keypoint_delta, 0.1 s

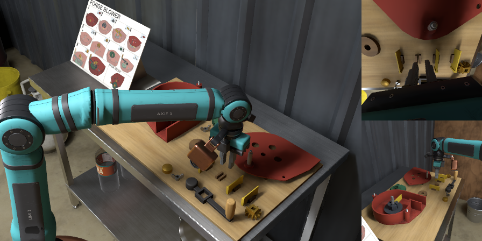R 139 876 878, 0 100 1, 81 1 -58, 18. Base. Camera 959, 0 63 78, 100 0 0

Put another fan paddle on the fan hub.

R516506459506500504497499494 B500500500
